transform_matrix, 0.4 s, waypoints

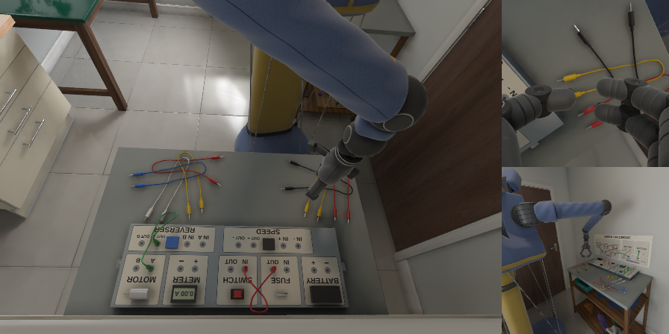R 681 -170 161, -15 2 -99, -64 76 11, 20, tips 0 -22 159, 15 21 160, -15 21 161. Base. Camera 961 -482 793, -49 17 -86, 21 97 8
matrix: -0.753 -0.641 -0.148 0.681 -0.650 0.760 0.015 -0.170 0.103 0.108 -0.989 0.161; gripper: 0.020; thumb: 0.000 -0.022 0.159; index: 0.015 0.021 0.160; middle: -0.015 0.021 0.161
base: 0.000 0.000 0.000

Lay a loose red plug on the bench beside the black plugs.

matrix: -0.373 -0.904 -0.208 0.713 -0.928 0.362 0.091 -0.136 -0.007 0.227 -0.974 0.156; index: 0.015 0.020 0.160; middle: -0.015 0.020 0.161
